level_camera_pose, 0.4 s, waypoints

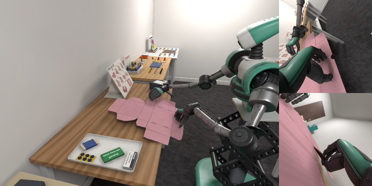R 107 611 1265, -72 54 -43, -4 -66 -75, 1, tips 16 40 122, 21 57 125, 5 54 124, -12 52 122, -28 54 110. L 287 666 1010, -31 95 8, -17 3 -99, 52, tips 15 -13 124, 21 -80 126, 4 -80 125, -12 -81 121, -28 -83 109. Base. Camera 1437, 0 40 92, 100 -1 0
R527653566428554457496434425001t500500500i500500500m500500500r500500500l500500500 L572666503469595508483503401052t500500500i500500500m500500500r500500500l500500500 B500500500

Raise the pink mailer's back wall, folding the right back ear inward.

R527653566428555458495435424000t502521490i499481492m500487495r500497500l500498500 L572667503469595508483503401052t500499500l500501500
